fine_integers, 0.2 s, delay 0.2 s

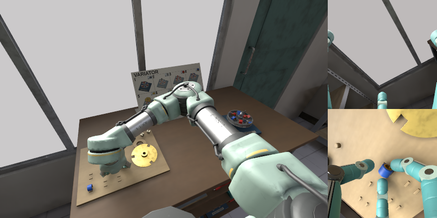R 481 -41 33, 41 -5 -91, -90 12 -42, 29, tips 0 -22 146, 20 11 146, -19 11 146. L 398 392 412, 98 -20 -7, -21 -98 -5, 142, tips 0 82 147, 71 -41 147, -71 -41 147. Base. Head -30 36. Camera 101 -41 547, 70 -40 -59, -50 -87 0
48113,-4134,3262,-18623,21190,-4607,2889,0,-2224,14623,1967,1122,14604,-1937,1137,14640,39767,39198,41239,22079,-2827,20668,14210,0,8202,14656,7109,-4105,14653,-7110,-4102,14653,0,0,0,-5193,6265

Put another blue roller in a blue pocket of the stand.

48109,-4137,3272,-18623,21189,-4603,1788,0,-1594,14624,1492,847,14610,-1347,826,14649,39770,39165,41243,22076,-2839,20680,14210,0,8201,14656,7110,-4105,14652,-7112,-4103,14652,-7,-20,0,-5175,6267
